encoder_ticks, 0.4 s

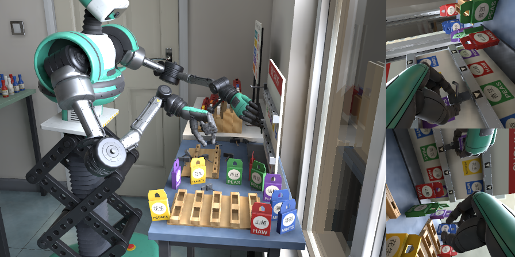R joints 34 27 -59 127 -22 -100 25, 454 -100 143, 36 -54 -76, 92 32 20, 5, tips 15 32 124, 16 62 126, 6 43 74, -10 40 66, -21 39 60. L joints 61 40 -65 97 48 -29 -51, 633 49 164, 84 0 -54, 0 100 0, 7, tips 15 -32 124, 15 -61 125, 7 -46 63, -10 -42 56, -22 -42 51. Torso joints 255. Base. Camera 528 -1213 583, -11 94 -33, 99 11 0
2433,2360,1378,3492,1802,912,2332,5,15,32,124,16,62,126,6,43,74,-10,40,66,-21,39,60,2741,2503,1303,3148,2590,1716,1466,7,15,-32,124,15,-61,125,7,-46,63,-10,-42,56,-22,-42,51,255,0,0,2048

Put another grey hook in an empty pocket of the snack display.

2325,2380,1533,3520,1880,916,2524,5,15,32,124,16,62,126,6,43,74,-10,40,66,-22,39,59,2744,2503,1299,3143,2598,1724,1455,0,16,-44,120,17,-49,121,7,-46,63,-10,-42,56,-21,-42,51,255,0,0,2048
